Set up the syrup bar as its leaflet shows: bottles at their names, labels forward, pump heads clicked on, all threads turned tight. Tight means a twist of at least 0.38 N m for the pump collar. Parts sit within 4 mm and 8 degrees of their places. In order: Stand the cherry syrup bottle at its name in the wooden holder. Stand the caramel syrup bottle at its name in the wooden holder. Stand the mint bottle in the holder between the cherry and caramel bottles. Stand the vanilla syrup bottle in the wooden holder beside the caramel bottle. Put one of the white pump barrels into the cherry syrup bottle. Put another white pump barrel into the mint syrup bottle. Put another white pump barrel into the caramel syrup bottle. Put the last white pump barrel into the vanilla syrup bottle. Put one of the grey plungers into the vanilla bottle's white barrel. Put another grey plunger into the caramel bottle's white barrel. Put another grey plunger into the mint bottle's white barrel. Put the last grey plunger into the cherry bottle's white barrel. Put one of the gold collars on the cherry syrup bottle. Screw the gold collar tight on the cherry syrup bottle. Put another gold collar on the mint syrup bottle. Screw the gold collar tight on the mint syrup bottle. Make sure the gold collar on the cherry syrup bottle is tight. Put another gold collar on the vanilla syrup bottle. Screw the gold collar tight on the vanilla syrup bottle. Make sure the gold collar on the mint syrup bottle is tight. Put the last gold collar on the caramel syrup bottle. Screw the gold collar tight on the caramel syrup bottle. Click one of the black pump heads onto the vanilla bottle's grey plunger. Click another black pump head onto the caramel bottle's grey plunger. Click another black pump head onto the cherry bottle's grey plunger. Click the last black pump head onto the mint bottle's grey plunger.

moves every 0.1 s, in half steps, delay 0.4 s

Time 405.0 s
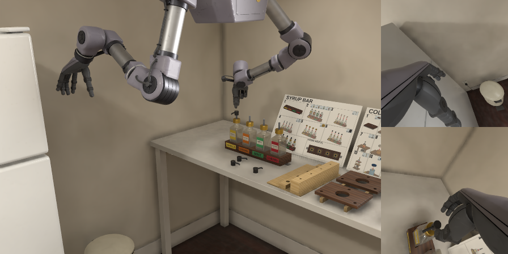C517 R553613722496600501512499599042t515518625i523575626m505575625r489540566l473538560e612535649 L398564582500600500583500444096t515512623i526395624m505394625r484394622l460398603e476550524

hold
R500500492500492502500i500501500m500501500
R500504473500472502500
R500510455500448502500i500501500
R501516443499428504500m500501500
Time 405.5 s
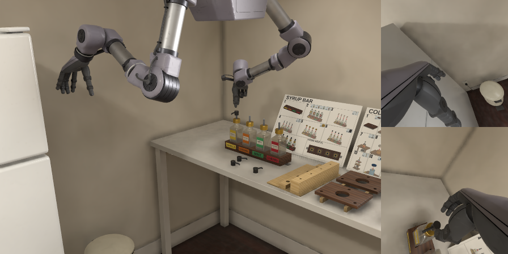C517 R553613722496600501512499599042t515518625i523575626m505575625r489540566l473538560e612535649 L398564582500600500583500444096t515512623i526395624m505394625r484394622l460398603e476550524

R500520445499420504500
R501522451499422504500
R499524457497428505500
R500526465495434503500
R499524475497444503500
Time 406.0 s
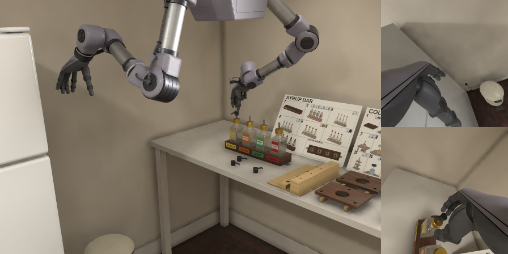C517 R553616711494600498464500593044t515518625i523576626m505576625r489540566l473538560e621527647 L398564582500600500583500444096t515512623i526395624m505394625r484394622l460398603e476550524

R498524481497448503500
R500526480498446502500
R500526482498444500500
R498526481496444499500
R499528479496440499500
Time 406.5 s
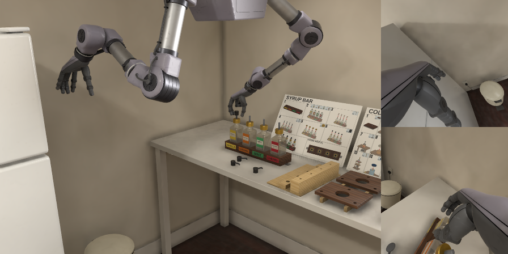C517 R553623702494600493420500560044t515518625i523576626m505577625r489540566l473538560e623524650 L398564581500600500583500444096t515512623i526395624m505394625r484394622l460398603e476550524

R497532477494430499500
R497536475494420501500
R495538474494416501500
R496542470494412499500
R497546469493410496500
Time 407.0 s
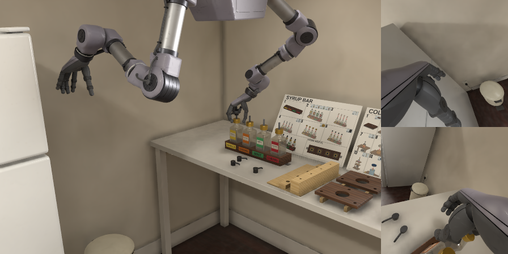C517 R553631696500599489400501510044t515518625i523576626m505577625r489540566l473538560e619525663 L398564582500600500583500444096t515512623i526395624m505394625r484394622l460398603e476550524

R496548470495410495500
R497548469495410495500
R497550467495410493500
R498552465498410491500
R498552465500412492500
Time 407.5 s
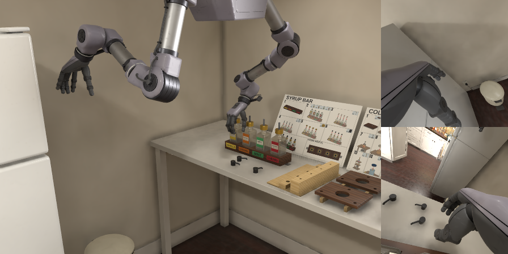C517 R553642689509599489423500437044t515518625i523576626m505577625r489540566l473538560e600540665 L398564582500600500583500444096t515512623i526395624m505394625r484394622l460398603e477550524

R500552465500416492500
R499552469500426492500
R499544479501446494500
R500534490501466496500
R500518498501484496500
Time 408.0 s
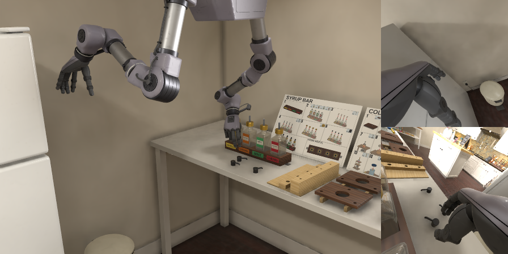C517 R553655681517598497483500401044t515518625i523576626m505577625r489540566l473538560e576551660 L398564582500600500583500444096t515512623i526395624m505394625r484394622l460398603e477550524

R500506500
hold
hold
hold
hold
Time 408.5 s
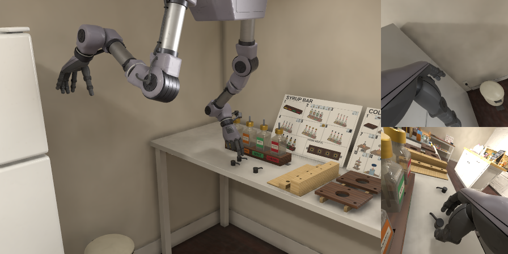C517 R552664678520598503518500402044t515518625i523576626m505577625r489540566l473538560e557554657 L398564582500600500583500444096t515512623i526395624m505394625r484394622l460398603e476550524

hold
R500498498
hold
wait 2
R500518502500498500500t500503500i500497500m500498500
R500532502t500505500i499495500m500495500
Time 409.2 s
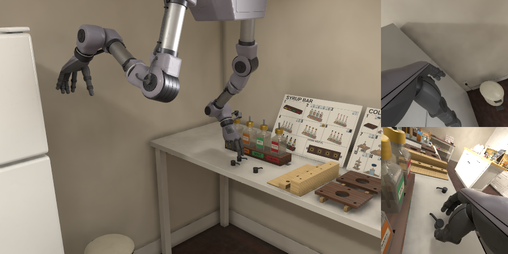C517 R552663678521598504518500402044t515518625i523576626m505577625r489540566l473538560e557554656 L398564582500600500583500444096t515512623i526395624m505394625r484394622l460398603e476550524

R495530503t499505500i499495500m500495500
R498516500500498500500t499505500i499494500m500495500e424476547
Rt500505500i499494500m500495500e455484527
Rt500504500i499494500m500495500
Rt500505500i499494500m500495500
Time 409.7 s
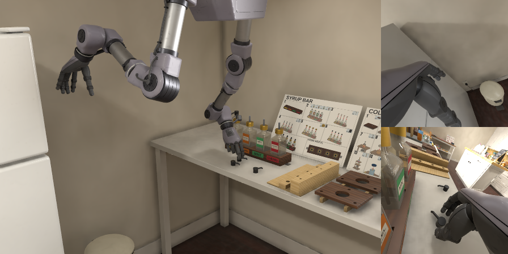C517 R552668678521598504519500402037t515521625i523572626m505573625r489540566l473538560e550553660 L398564582500600500583500444096t515512623i526395624m505394625r484394622l460398603e476550524

Rt500505500i499494500m500495500
Rt500505500i499494500m500495500
Rt500497500i501506500m500504500e510502494
R500498500t500492499i501511499m500509500e529510482
R502496500t501487499i502516498m500512500e534512477
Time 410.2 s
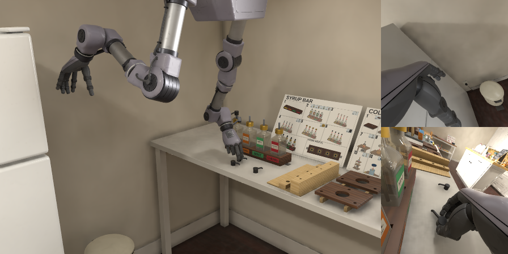C517 R552669678520598504520500402022t515528625i522564626m505566625r489540566l473538560e540550666 L398564582500600500583500444096t515512623i526395624m505394625r484394622l460398603e476550524

Rt500492499i501509499e521506486
Rt500497500i500503500
hold
hold
Ri500499500
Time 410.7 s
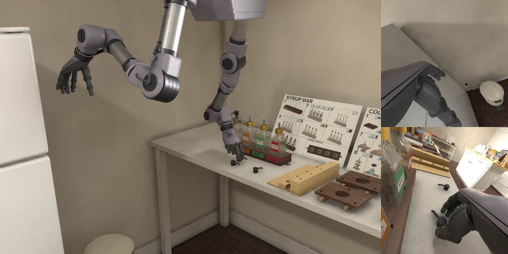C517 R553668677521598504520500402043t515518624i523577625m505574626r489540566l473538560e545552663 L398564582500600500583500444096t515512623i526395624m505394625r484394622l460398603e476550524

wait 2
L500502500
Re529514482 L500506500
Re552528469 L500514500e500514500
Re559534464 L500522500e498522502
Re554534469 L500526500e500526500
Re549536472 L500530500e500530500
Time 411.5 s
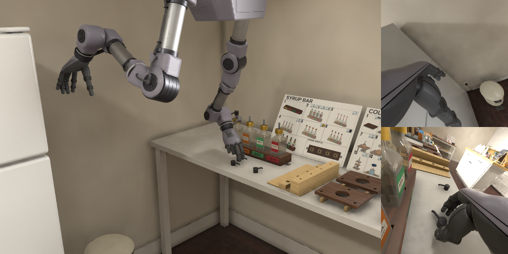C517 R552668678521598504520500402042t515518624i523576625m505576626r489540566l473538560e545552663 L398564582500600500583500444096t515512623i526395624m505394625r484394622l460398603e476550524

Re545534475 L500530500e500532500
Re539532480 L500530500e500530500
Re530526484 L500526500e500526500
Re521520490 L500522500e502520500
L500514500e500514500
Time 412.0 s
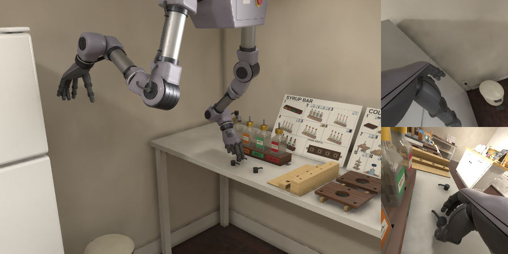C517 R552668678521598504520500402042t515518624i523576625m505576626r489540566l473538560e560562654 L398572582500600500583500444096t515512623i526395624m505394625r484394622l460398603e476558524

hold
hold
hold
hold
hold
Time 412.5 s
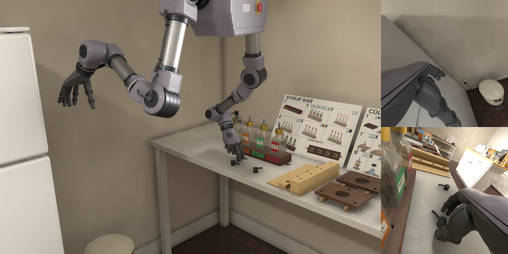C517 R552668678521598504520500402042t515518624i523576625m505576626r489540566l473538560e565567652 L398576582500600500583500444096t515512623i526395624m505394625r484394622l460398603e476563524

R498510502502502500500t500502500i500499500m500498500
R495516503t500505500i500496500m500495500
R496510501500502500500m500495500
R498504500t500504500i500496500m500494500
Rt500504500i500496500m500494500
Rt500504500i500496500m500494500
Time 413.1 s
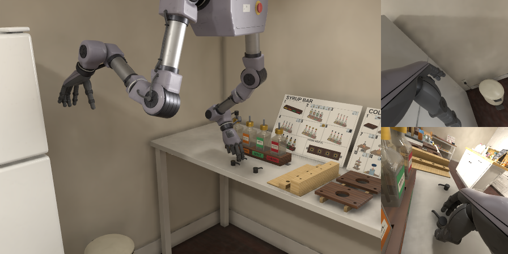C517 R552669678520598504519500402042t515519624i523575625m505575626r489540566l473538560e565567652 L398576582500600500583500444096t515512623i526395624m505394625r484394622l460398603e476563524

Rt500504500i500496500m500494500
Rt500504500i500496500m500494500
Rt500504500i500496500m500494500
Rt500504500i500496500m500494500
Rt500504500i500496500m500494500
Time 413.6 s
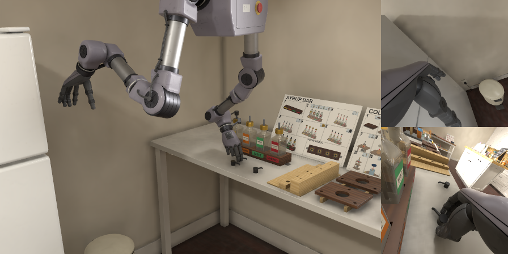C517 R552671678520598504518501402027t515525624i522569625m505566626r489540566l473538560e563567653 L398576582500600500583500444096t515512623i526395624m505394625r484394622l460398603e476563524

Rt500499500i500495500m500499499
Rt500508498i500497499m500496498
Rt502523492i499492497m500490495r500500498l500500498
Rt504535485i499486494m500485492r500500497
Rt503526490i499488496m500487494l500500497
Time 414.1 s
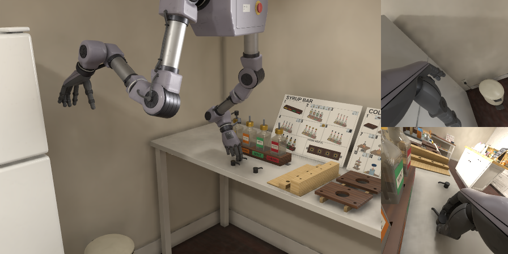C517 R552671678520598504518500402016t515529625i522563625m505558626r489540566l473538560e563567653 L398576582500600500583500444096t515512623i526395624m505394625r484394622l460398603e476563524

Ri499486495m500486493r500500497
Ri499485495r500500497l500500498
R500494500l500500498
R500472500r500501497l500500498
R502450500
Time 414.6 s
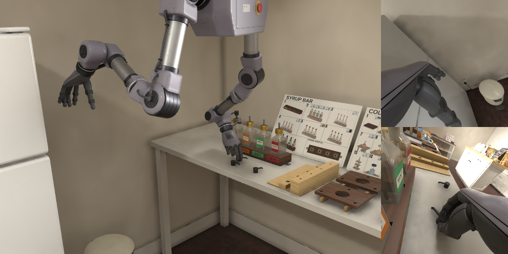C517 R552671678520598504518500402012t515533623i522563625m505557625r489540563l473538557e563567653 L398576582500600500583500444096t515512623i526395624m505394625r484394622l460398603e476563524

R502440500t504526490i499485495r500501497l500501498
R502444500t504529488i499483494m500484492l500501498
R500464500t505532485i498481493m500483490r500501498l500501498
Rt505534484i498480492m500482490l500501498
Rt505531486i499482493m500484491r500501499
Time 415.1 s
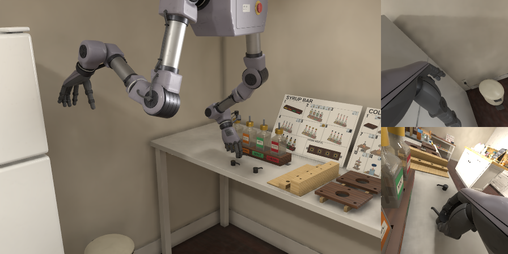C517 R552663678520598504518501402012t515533624i522563625m505557625r488541558l473538554e571567650 L398576582500600500583500444096t515512623i526395624m505394625r484394622l460398603e476563524

Rt504523491i499485495m500487493r500501499l500501499
B499500500
B492502500
Rt503524491 B479505500
B464509500
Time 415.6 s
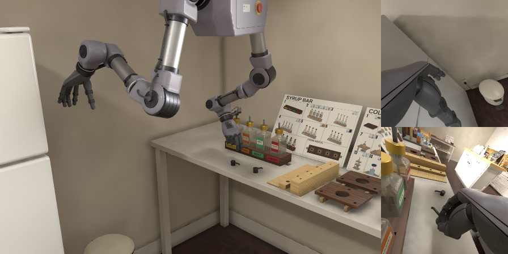C517 R552657678520598504518501402011t515533624i522563625m505556626r488542556l472540551e574566649 L398576582500600500583500444096t515512623i526395624m505394625r484394622l460398603e476563524

B452512500
B444514500
B442515500
B443514500
B450512500
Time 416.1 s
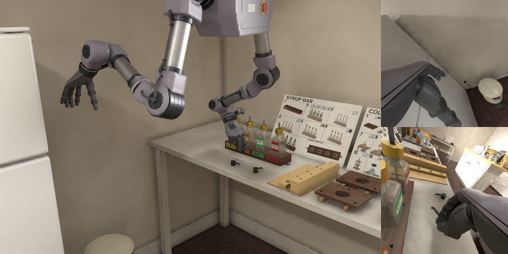C517 R559657670521598504518500402012t515533624i522563625m505556625r488543555l472540551e583566639 L405576574500600500583500444096t515512623i526395624m505394625r484394622l460398603e485563514

B461510501
B475507501
B489503500
hold
hold
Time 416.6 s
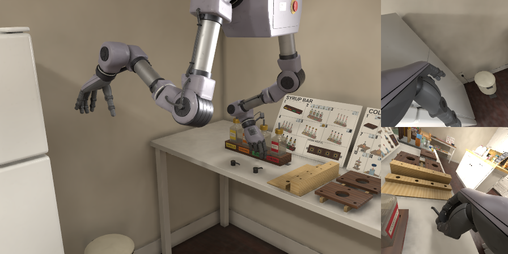C517 R579658648521598504518500402012t515533624i522563625m505556625r488543555l472540551e602566618 L425576551500600500583500444096t515512623i526395624m505394625r484394622l460398603e504563493

hold
hold
hold
hold
R495480521500518500500
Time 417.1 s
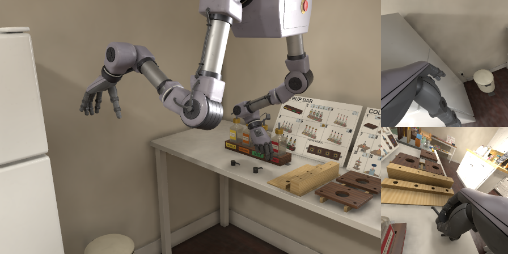C517 R581657645520598504518501402012t515533624i522563625m505556625r488543555l472540551e604566615 L428576548500600500583500444096t515512623i526395624m505394625r484394622l460398603e506563490

R492458545500540500500
R491442570500560500500t502526490i499484494
R488438573500572502500t503529488i499482493m500485492
R488436573500578502500t504532485i498481492m500484491
R488436571500578502500t505534484i498480492m500483490
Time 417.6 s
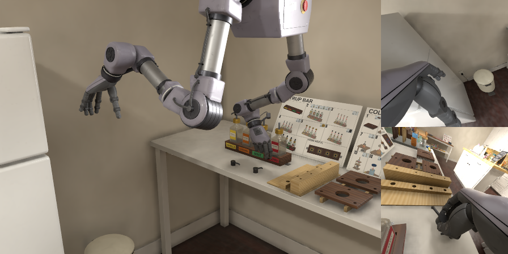C517 R580655647521598503510501400012t515533624i522563625m505556625r488543555l472540551e605566617 L427576548500600500583500444096t515512623i526395624m505394625r484394622l460398603e506563491

R489440567498578502500
R489444565498578502500
R489446567500580502500
R489448567500580502500
R488450571500582502500
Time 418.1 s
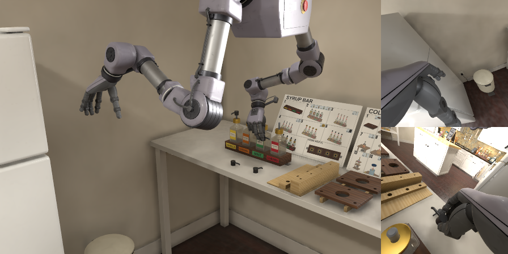C517 R577639665518598490448501415011t514533624i522563625m505556625r488543555l472540551e623554638 L428576548500600500583500444096t515512623i526395624m505394625r484394622l460398603e506563490

R488452573502580502500
R487454577502580502500
R486456581500578502500
R486458581500574502500
R487462577502566502500
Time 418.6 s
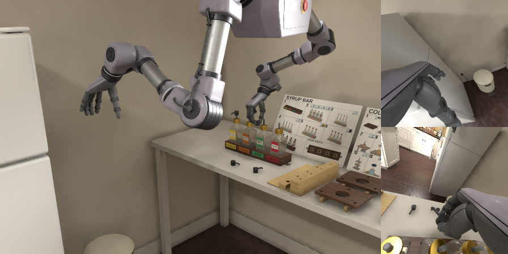C517 R574624684506598480403501477011t514533624i522563625m505556625r488543555l472540551e640529656 L428576548500600500583500444096t515512623i526395624m505394625r484394622l460398603e506563490

R490482555502546502500
R493504529502526502500
R497512512502514500500
R501506506t506530486i498481492m500484491
R499502504t505523491i499485494m500488493
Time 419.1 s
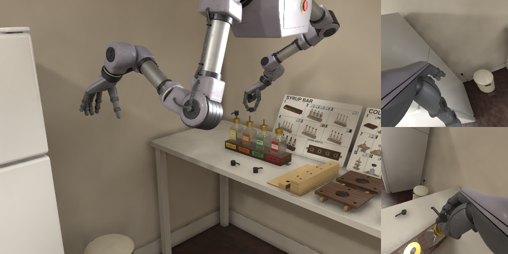C517 R570615703493598481406500535011t514533624i522563625m505556625r488543555l472540551e643516663 L428576548500600500583500444096t515512623i526395624m505394625r484394622l460398603e506563490

hold
Rm500488494
Rt503524491
R502500502502500500500
R501504504513500499500
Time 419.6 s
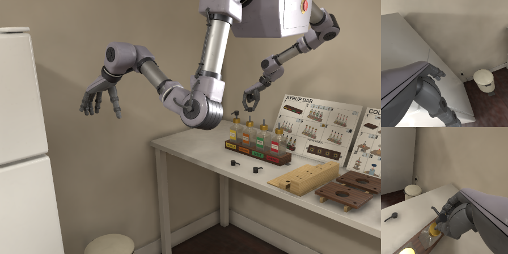C517 R569616705492598482409500541011t516533624i522563625m505555625r488543555l472540551e643519661 L428576548500600500583500444096t515512623i526395624m505394625r484394622l460398603e506563490

R503508507521500499500
R502516502516500500500t502526490
R500524502t502525491i499485495
R500524502t502524491m500489495
R500520500m500489494
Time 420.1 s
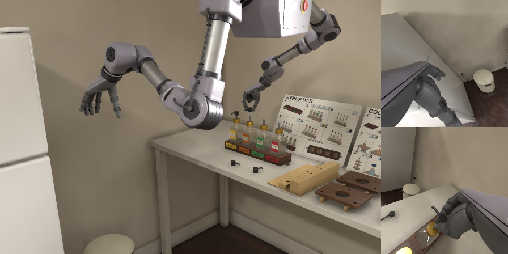C517 R570617706492599487409498541012t516532624i522563625m505555625r488543555l472540551e643520660 L428576548500600500583500444096t515512623i526395624m505394625r484394622l460398603e506563490

R500518500
R500520500
R500520498t503526490i499484494m500488494
R500520498t504529488i499483494m500487493
R502522498t504532485i498481492m500486492
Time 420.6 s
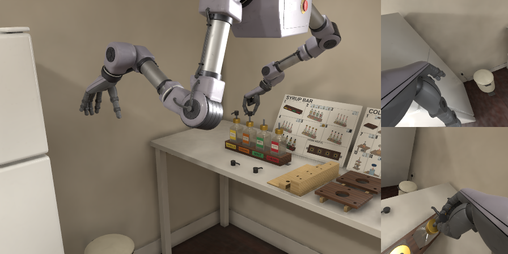C517 R570623707492599492409496541011t515533624i522562625m505555625r488543555l472540551e642528654 L428576548500600500583500444096t515512623i526395624m505394625r484394622l460398603e506563490

R501526496t505534484i498480492m500486492
R499518496t505531485i498477490m500497499
Rt506528487i498475490m500494497
hold
hold
